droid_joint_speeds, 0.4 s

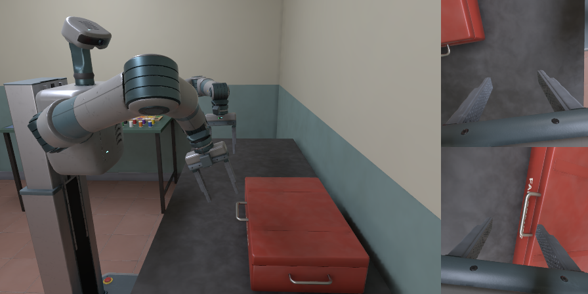R joints 116 33 -121 131 -106 64 9, 535 -138 168, 33 3 -94, 94 1 33, 85. L joints 95 50 -89 123 -87 88 -17, 517 218 192, 5 -7 -100, -100 -1 -5, 89. Torso joints 675. Base. Camera 584 -1028 625, -6 95 -31, 100 6 -1

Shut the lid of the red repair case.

[0.12, 0.09, 0.13, -0.17, 0.88, 0.09, -0.55, 0.22, 0.00, 0.00, 0.00, 0.00, 0.00, 0.00, 0.00, 0.22, -0.001, 0.000, 0.000, 0.000]
